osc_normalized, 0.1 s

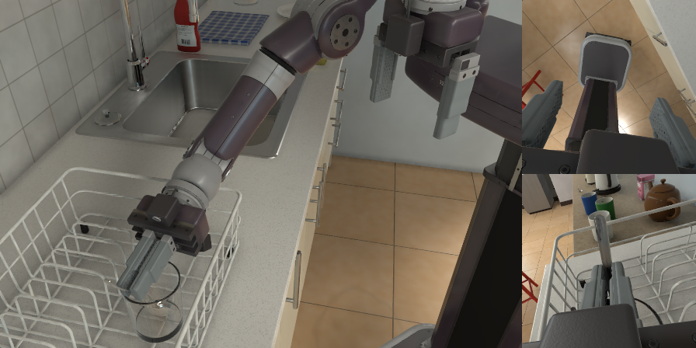R 697 -75 147, 78 59 -22, 60 -80 0, 8. L 351 14 338, 0 0 -100, 0 -100 0, 94. Camera 776 355 616, -43 -69 -59, -85 53 0

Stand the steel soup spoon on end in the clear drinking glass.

[0.000, 0.001, -0.011, 0.000, 0.000, 0.000, 1.00, 0.000, 0.000, 0.000, 0.000, 0.000, 0.000, -1.00]
